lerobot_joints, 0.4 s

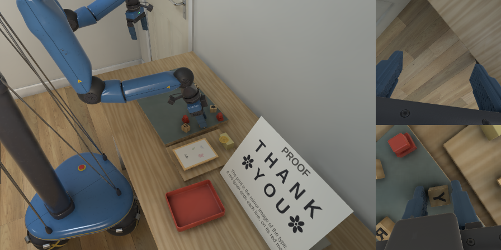R joints 31 5 92 -4 -78 11, 470 -471 42, 25 -24 -94, -68 -74 0, 37. L joints -7 29 82 2 -106 118, 612 143 159, 9 -4 -100, -93 -35 -7, 94. Torso joints 740. Camera -132 -1029 817, 49 52 -70, 73 -68 0
{"right_j1.pos": 31.3, "right_j2.pos": 5.4, "right_j3.pos": 92.3, "right_j4.pos": -4.1, "right_j5.pos": -77.9, "right_j6.pos": 11.4, "right_grip.pos": 39, "left_j1.pos": -7.1, "left_j2.pos": 28.6, "left_j3.pos": 82.3, "left_j4.pos": 1.8, "left_j5.pos": -105.5, "left_j6.pos": 118.3, "left_grip.pos": 100, "t1.pos": 739.8}

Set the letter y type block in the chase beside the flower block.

{"right_j1.pos": 31.2, "right_j2.pos": 5.3, "right_j3.pos": 92.3, "right_j4.pos": -4.1, "right_j5.pos": -77.8, "right_j6.pos": 11.4, "right_grip.pos": 0, "left_j1.pos": -7.1, "left_j2.pos": 28.6, "left_j3.pos": 82.3, "left_j4.pos": 1.8, "left_j5.pos": -105.5, "left_j6.pos": 118.3, "left_grip.pos": 100, "t1.pos": 739.8}
